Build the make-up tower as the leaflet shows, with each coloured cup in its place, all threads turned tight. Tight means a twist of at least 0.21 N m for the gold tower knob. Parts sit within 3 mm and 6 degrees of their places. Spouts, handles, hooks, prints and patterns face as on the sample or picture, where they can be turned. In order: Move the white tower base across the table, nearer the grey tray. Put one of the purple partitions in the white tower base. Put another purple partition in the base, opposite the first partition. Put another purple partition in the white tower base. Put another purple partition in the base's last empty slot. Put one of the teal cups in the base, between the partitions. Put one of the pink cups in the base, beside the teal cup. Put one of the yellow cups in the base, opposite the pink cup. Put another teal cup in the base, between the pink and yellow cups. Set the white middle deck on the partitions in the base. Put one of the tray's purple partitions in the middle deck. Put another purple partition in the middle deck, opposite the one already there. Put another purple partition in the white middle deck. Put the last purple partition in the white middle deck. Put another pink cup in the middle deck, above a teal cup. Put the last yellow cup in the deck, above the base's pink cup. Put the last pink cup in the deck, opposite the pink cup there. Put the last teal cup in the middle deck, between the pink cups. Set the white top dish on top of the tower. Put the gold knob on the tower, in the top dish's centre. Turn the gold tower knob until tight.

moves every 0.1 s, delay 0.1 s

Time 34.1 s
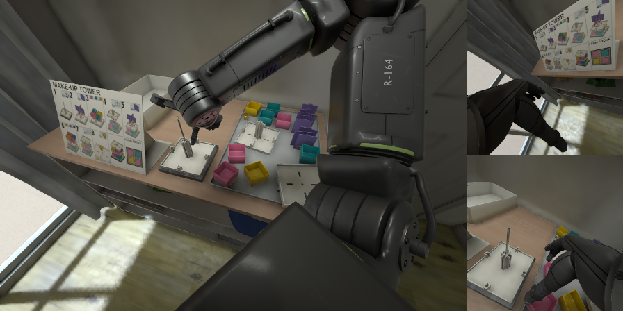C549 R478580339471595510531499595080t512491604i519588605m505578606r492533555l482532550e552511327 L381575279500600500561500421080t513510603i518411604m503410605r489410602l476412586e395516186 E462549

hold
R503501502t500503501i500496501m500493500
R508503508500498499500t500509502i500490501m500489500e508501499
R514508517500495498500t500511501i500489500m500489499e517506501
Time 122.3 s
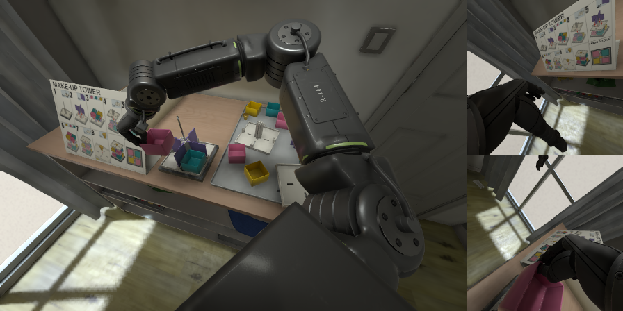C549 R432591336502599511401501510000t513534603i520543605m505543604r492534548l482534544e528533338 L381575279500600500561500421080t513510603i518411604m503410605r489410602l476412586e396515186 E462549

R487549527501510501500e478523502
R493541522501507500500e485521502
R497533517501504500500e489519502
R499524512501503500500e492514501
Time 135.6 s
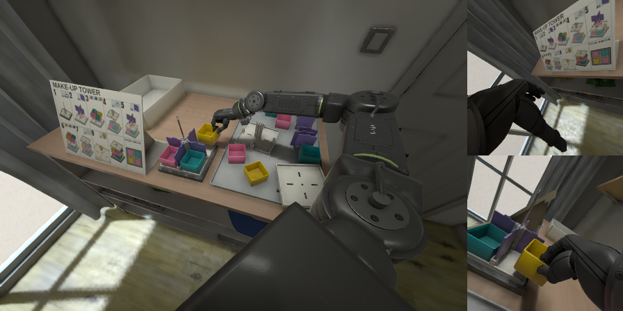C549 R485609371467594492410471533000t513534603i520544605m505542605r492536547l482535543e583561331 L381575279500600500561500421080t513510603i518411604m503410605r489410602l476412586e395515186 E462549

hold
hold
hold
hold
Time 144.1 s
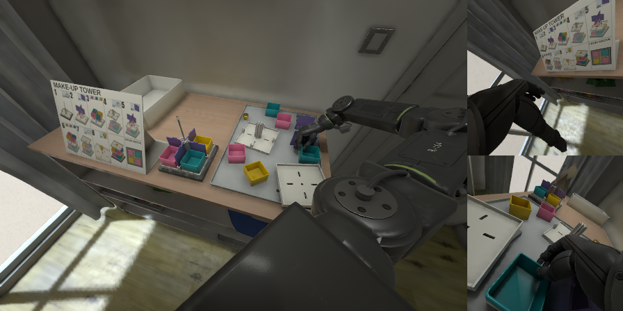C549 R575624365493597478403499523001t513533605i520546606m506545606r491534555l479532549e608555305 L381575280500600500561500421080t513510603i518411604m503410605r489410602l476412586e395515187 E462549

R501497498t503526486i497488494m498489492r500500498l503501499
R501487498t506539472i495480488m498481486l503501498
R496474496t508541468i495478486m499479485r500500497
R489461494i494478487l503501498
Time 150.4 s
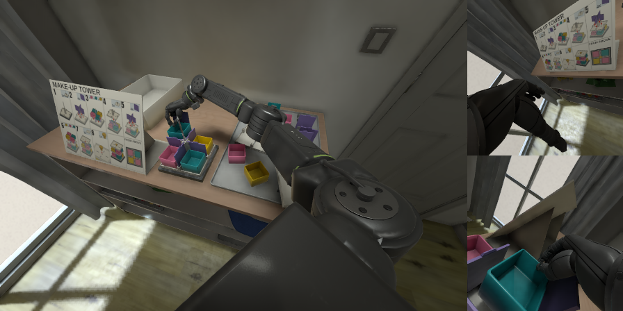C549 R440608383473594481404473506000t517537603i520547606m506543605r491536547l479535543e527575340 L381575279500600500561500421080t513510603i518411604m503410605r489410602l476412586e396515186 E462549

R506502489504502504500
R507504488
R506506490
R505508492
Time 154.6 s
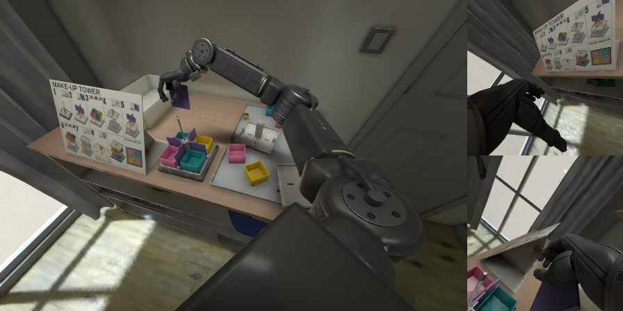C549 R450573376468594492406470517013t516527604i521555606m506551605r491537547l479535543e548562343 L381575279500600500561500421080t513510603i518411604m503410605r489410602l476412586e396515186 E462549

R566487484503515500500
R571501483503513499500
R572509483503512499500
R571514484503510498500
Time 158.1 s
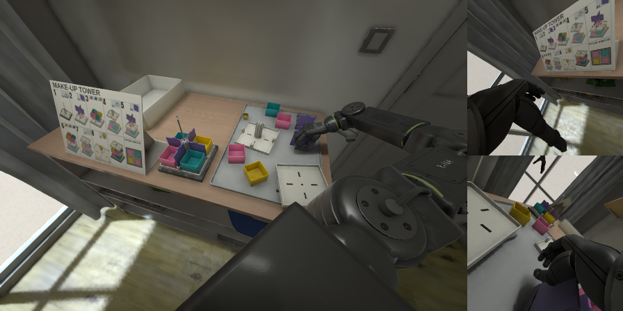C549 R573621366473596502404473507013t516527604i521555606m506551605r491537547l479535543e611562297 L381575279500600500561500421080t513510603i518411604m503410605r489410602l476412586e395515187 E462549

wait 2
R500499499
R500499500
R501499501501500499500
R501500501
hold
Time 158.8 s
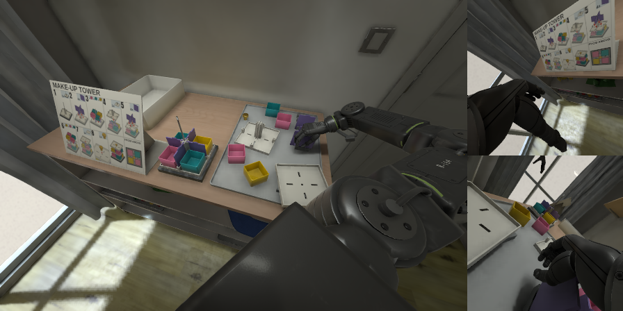C549 R573621367473596503404473507013t516527604i521555606m506551605r491537547l479535543e611562297 L381575279500600500561500421080t513510603i518411604m503410605r489410602l476412586e395515187 E462549

R500501500
R500502499
R500502499
R500502499
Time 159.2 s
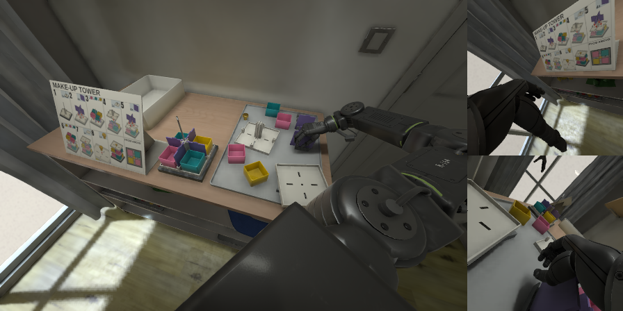C549 R573622367473596503404473507013t516527604i521555606m506551605r491537547l479535543e611562298 L381575279500600500561500421080t513510603i518411604m503410605r489410602l476412586e395515187 E462549

R500502499
R500502499
R500503499
R500503498
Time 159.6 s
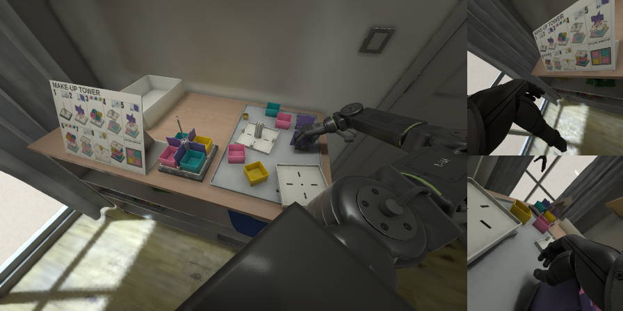C549 R573623367473596503404473507013t516527604i521555606m506551605r491537547l479535543e611562298 L381575279500600500561500421080t513510603i518411604m503410605r489410602l476412586e395515187 E462549

R500504498
R500505498
R500506499
R500506499
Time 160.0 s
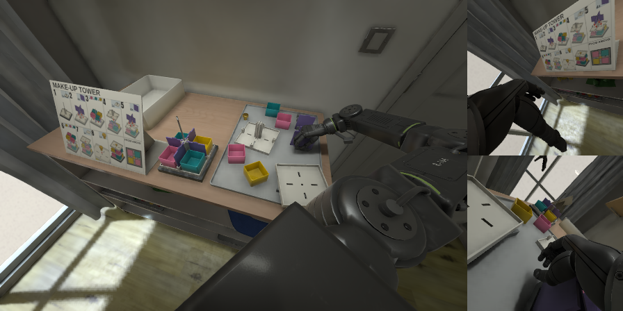C549 R573625367473596503404473507013t516527604i521555606m506551605r491537547l479535543e610563298 L381575279500600500561500421080t513510603i518411604m503410605r489410602l476412586e395515187 E462549

R500506499
R500504499
R500502499
hold
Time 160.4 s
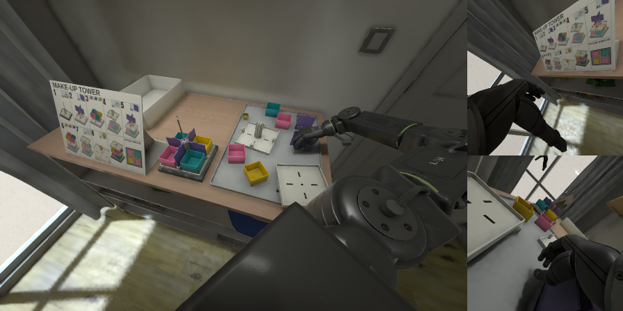C549 R573627367473596503404473507013t516527604i521555606m506551605r491537547l479535543e610563299 L381575279500600500561500421080t513510603i518411604m503410605r489410602l476412586e395515187 E462549

hold
Rr500497505
Rr500499509
hold
Rr499501510
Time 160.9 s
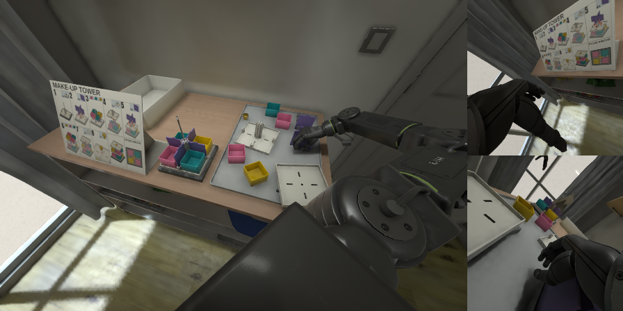C549 R573627367474596503404473507013t516527604i521555606m506551605r492535552l479535543e610563299 L381575279500600500561500421080t513510603i518411604m503410605r489410602l476412586e395515187 E462549

Rr498502510
Rr498502510
Rr498504511
Rr499505510
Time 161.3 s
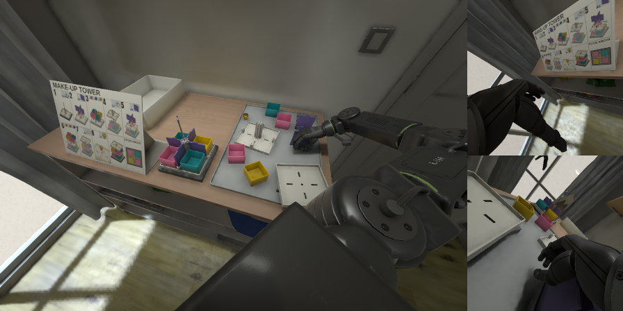C549 R573627367474596503404473507013t516527604i521555606m506551605r490536562l479535543e610563299 L381575279500600500561500421080t513510603i518411604m503410605r489410602l476412586e395515187 E462549

Rr500506510
Rr501507510
Rr500508509
Rr498509509
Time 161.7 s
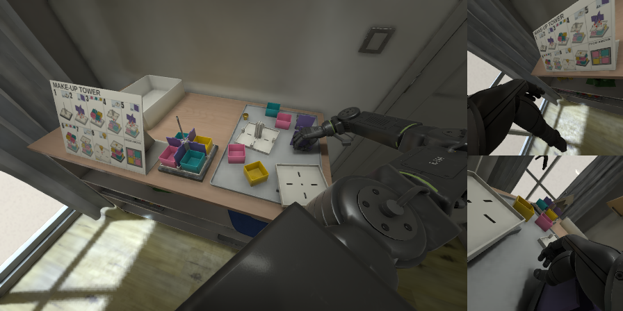C549 R573627367474596503404473507013t516527604i521555606m506551605r490543574l480535543e610563299 L381575280500600500561500421080t513510603i518411604m503410605r489410602l476412586e395515187 E462549

Rr499511508
Rr500512507
Rr500513506
Rr501514505
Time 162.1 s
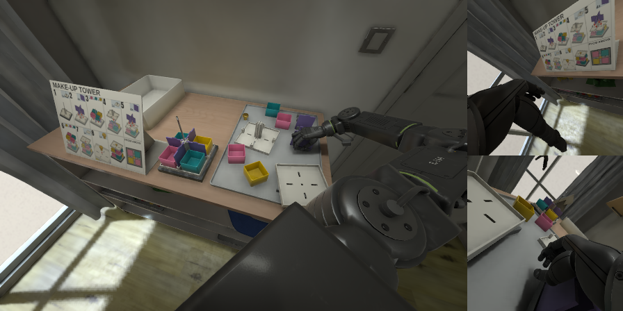C549 R573627367473596503404473507013t516527604i521555606m506551605r489556584l481535543e610563299 L381575279500600500561500421080t513510603i518411604m503410605r489410602l476412586e395515187 E462549

Rt501499500i498500500m499501500r501503505
Rm498501500r501496504
Ri498501500r500494504
Rm499501500r500497504
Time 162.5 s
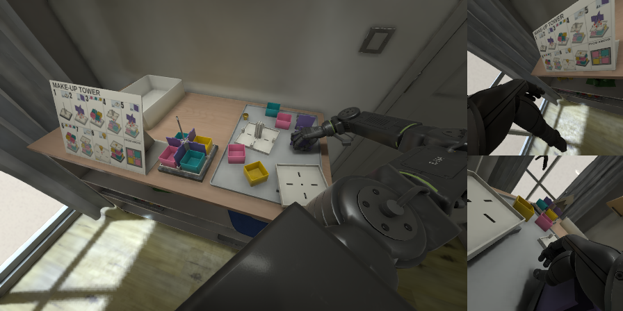C549 R573627367473596503404473507014t517526604i520555606m505552605r490561590l481535543e610563299 L381575279500600500561500421080t513510603i518411604m503410605r489410602l476412586e395515187 E462549

Rr500501504
Rr500503504
Rr500504504
hold
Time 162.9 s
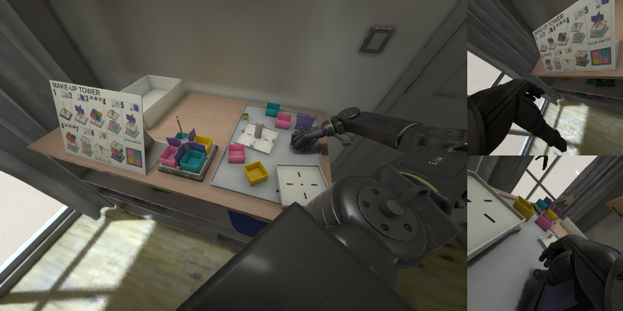C549 R573627367473596503404473507015t517526604i519555606m504553605r490563596l481535543e610563299 L381575279500600500561500421080t513510603i518411604m503410605r489410602l476412586e395515187 E462549

hold
R500497500
R500495500
R500492500
R500490499i499500500r500500501
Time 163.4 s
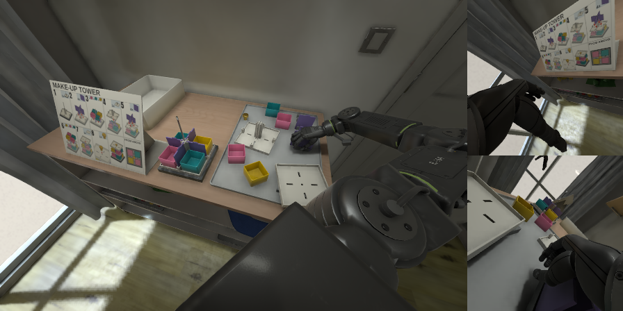C549 R573626367473596503404473507015t517526604i519555606m504553605r490564597l481535543e610563299 L381575279500600500561500421080t513510603i518411604m503410605r489410602l476412586e395515187 E462549

R499486497r500499503
R499482495r500498503
R498474493m499501500r500498503
R498468493500500499500
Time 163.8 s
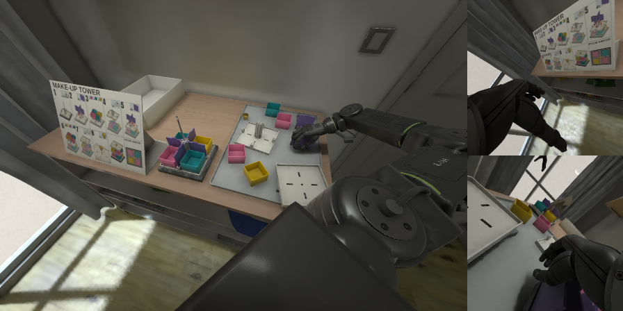C549 R573622367474596503404473507015t517526604i518556606m504553605r490563600l481535543e611562297 L381575279500600500561500421080t513510603i518411604m503410605r489410602l476412586e395515187 E462549

R498462494499503497500
R498459495499507493500
R498461497498511490500
R498464498498513489500
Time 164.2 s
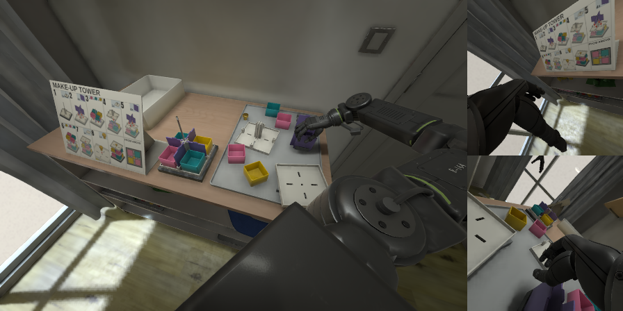C549 R573610365478598503403478511016t517526604i518556606m503553605r490562602l481535543e613559291 L381575279500600500561500421080t513510603i518411604m503410605r489410602l476412586e395515187 E462549

R499471499498511491500
R499479499498508493500
R499488499499505496500
hold
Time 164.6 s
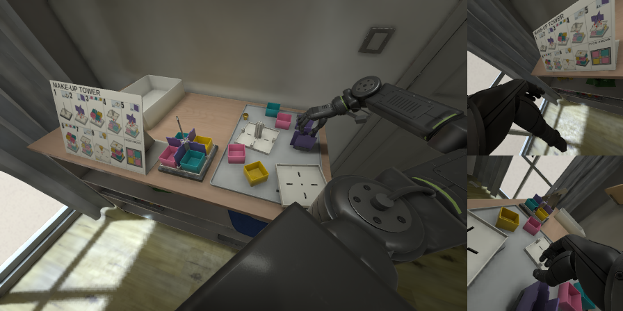C549 R573601365489599503403488523016t517526604i518556606m503554605r490562602l481535543e614556289 L381575280500600500561500421080t513510603i518411604m503410605r489410602l476412586e395515187 E462549

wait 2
R500499499500500500500
hold
R500499499t500498501i499502500m500499500
Rt500491502i499510502m500494497r500495499
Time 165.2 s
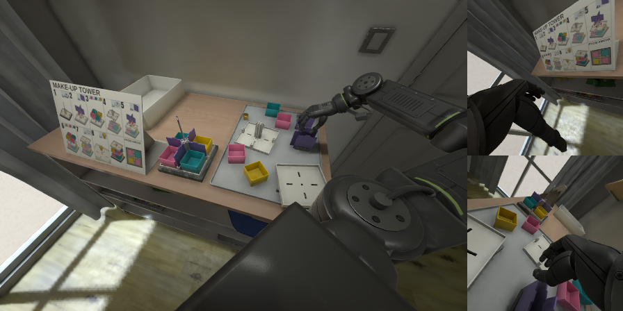C549 R572601365490599503404490524016t517526604i518556606m503553605r490562602l481535543e614556289 L381575279500600500561500421080t513510603i518411604m503410605r489410602l476412586e395515187 E462549

Rt498479502i497522501m501485481r500482490l500500501
Rt496470499i496526499m502483466r501473473l501499503
Rt497474498i496523497m502490464r502476460l501499504
Rt498482497m501498479r502489465l501498505
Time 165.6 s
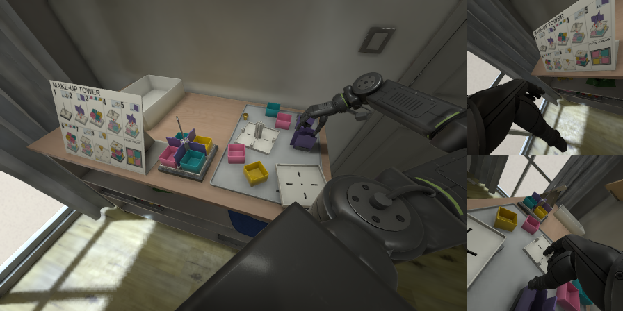C549 R572601365490599503404490524047t514499606i514582606m505536574r491536577l481534546e614556289 L381575279500600500561500421080t513510603i518411604m503410605r489410602l476412586e395515187 E462549

Rt499490498i499507498m500499491r501497482l501499504
Rm500500496r500499494
Rm500500496r500500498
R496500501500502500500t500509501i500495501r500501497
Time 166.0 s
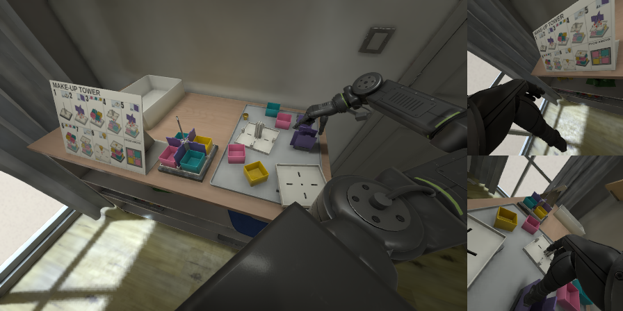C549 R572601365490599503404490524060t513490603i513589604m505536563r492533558l482533550e614556289 L381575279500600500561500421080t513510603i518411604m503410605r489410602l476412586e395515187 E462549

R488502507500505499500t500513501i500489501
R475505516500510499500t500515501i500489501
R461508525499515498500t500512500i500488500
R450510532499517498500t499504500i499497500
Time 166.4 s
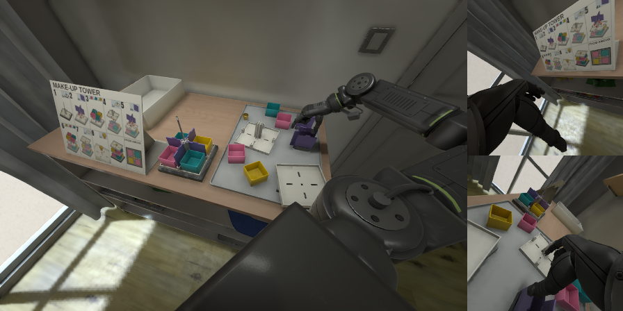C549 R566602370491600503406491533039t513505605i513577605m505536562r492534556l482533550e613555293 L381575280500600500561500421080t513510603i518411604m503410605r489410602l476412586e395515187 E462549

R443510536499516497500t500514499i500485500m500500499r500500499
R439510538499511497500t500503500i500497500m500501500r499500500
R438508537498504496500t500503500i500495500r499500500
R443506534498500496500t501513498i501487498m500500499r500500499
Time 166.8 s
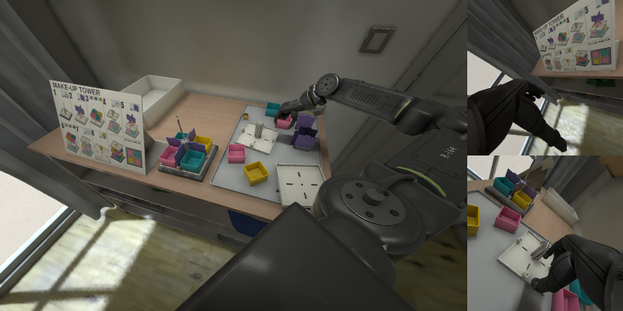C549 R548606382496600501411496546029t513512604i513569605m505537562r491534555l482533550e606555308 L381575279500600500561500421080t513510603i518411604m503410605r489410602l476412586e395515187 E462549

R451504529499499496500t500499500i500499500m500500501r501500500
R462503523
R472501517500500498500m500500501r500500501
R482500510500501499500
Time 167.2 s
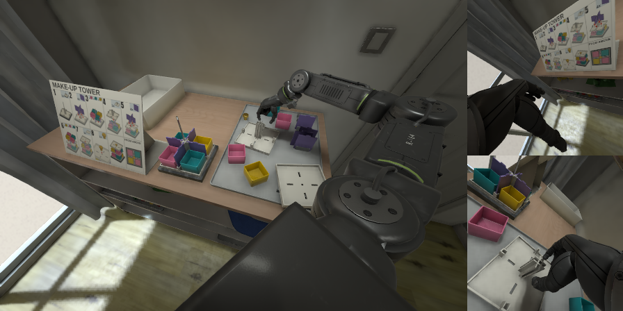C549 R535607390499600499411500545027t513512604i513567605m505537563r492534555l482533550e596558320 L381575279500600500561500421080t513510603i518411604m503410605r489410602l476412586e395515186 E462549

R490499505
hold
hold
hold
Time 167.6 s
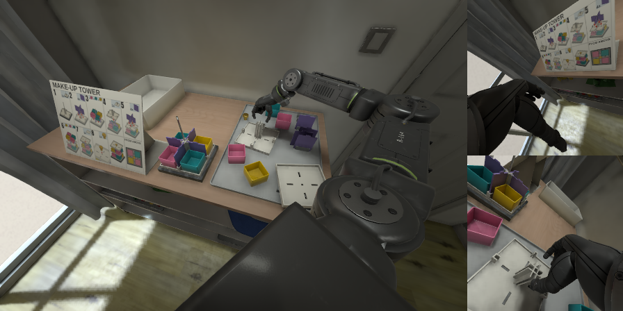C549 R532607392500600499411500545029t513511604i513567605m505537563r492534556l482533550e594559322 L381575279500600500561500421080t513510603i518411604m503410605r489410602l476412586e395515186 E462549

hold
R500505499
R500510499
R500515499
R500516498501500499500
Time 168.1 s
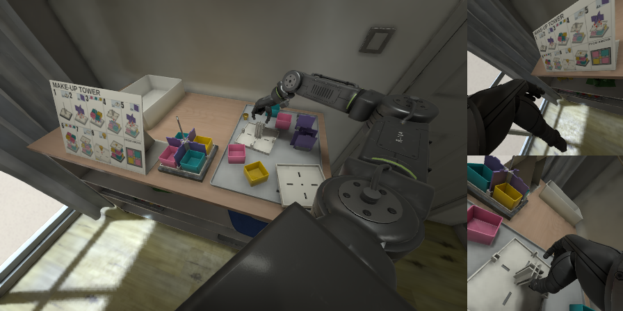C549 R532610392500600499411500545029t513511604i513567605m505537563r492534556l482533550e594559322 L381575279500600500561500421080t513510603i518411604m503410605r489410602l476412586e395515186 E462549

R500516498
R500515498
R500510499
hold
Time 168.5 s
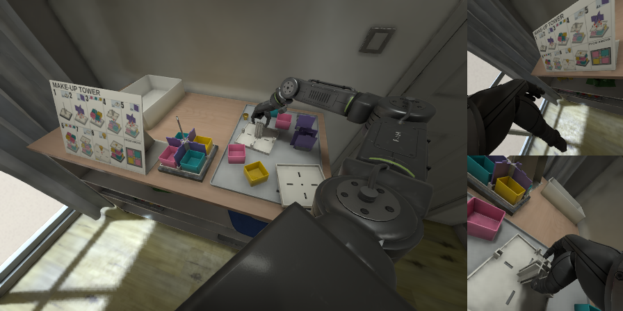C549 R532615392500600500411500546029t513511604i513567605m505537563r492534556l482533550e594560322 L381575279500600500561500421080t513510603i518411604m503410605r489410602l476412586e395515186 E462549

hold
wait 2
R500500499t500504500i500497500
Rt500506500i500495500
hold
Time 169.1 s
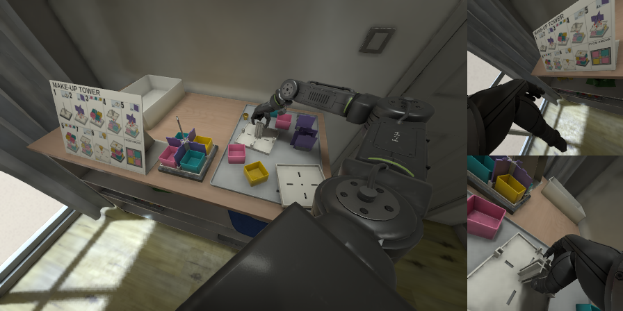C549 R532616392500600500411500546025t513514604i513565605m505537563r492534556l482533550e594560322 L381575279500600500561500421080t513510603i518411604m503410605r489410602l476412586e395515186 E462549

Rt500505500i500495500
Rt500504500i500495500
Rt500504500i500495500
Rt500504500i500495500
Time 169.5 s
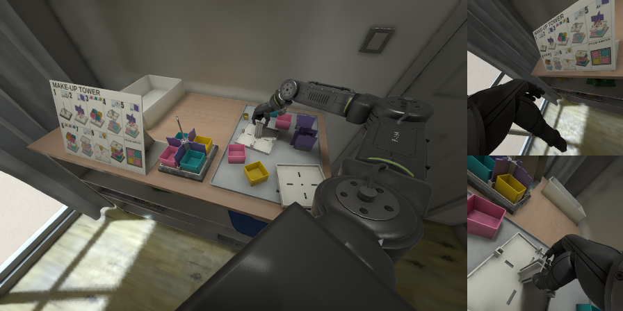C549 R532616392500600500411500546018t513518605i513560606m505537563r492534556l482533550e594560322 L381575279500600500561500421080t513510603i518411604m503410605r489410602l476412586e395515186 E462549

R500497499t500503499i500497499
R500489498t501508498i501491498m500500498r500500498l500500499
R500479498t501514496i502486496m500500497l500500498
R499468498t501515496i502485496r500500497
R497460497500499500500t501515496m500500497l501500498
